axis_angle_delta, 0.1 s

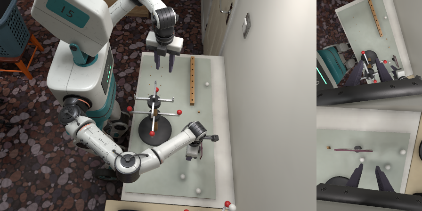R 535 -259 109, -1 -1 -100, -12 -99 1, 44. L 395 -6 437, 1 3 -100, 97 -24 1, 44. Base. Camera 414 -648 1235, -4 50 -87, 100 6 0

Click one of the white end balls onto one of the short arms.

right position: 1.0 2.9 -2.2; rotation: 0.07 -0.07 1.00 5.0
left position: 2.7 5.3 -2.2; rotation: 0.00 0.00 -1.00 8.5
base: 0.0 0.0 0.0
